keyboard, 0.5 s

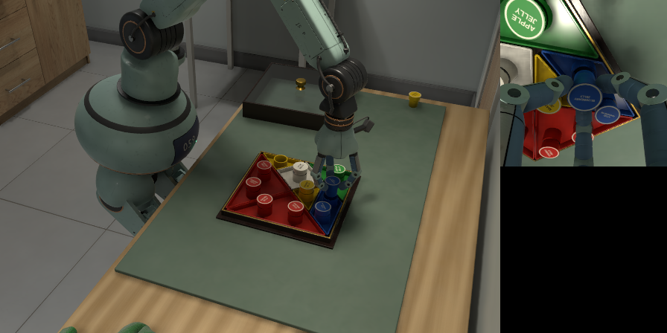R 183 773 996, 0 100 0, 8 0 -100, 28, tips 0 -21 146, 19 12 146, -19 11 147. Base. Camera 857, 0 59 81, 100 0 0

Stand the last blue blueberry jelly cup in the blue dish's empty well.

> a2 f6 w1 k1 x15
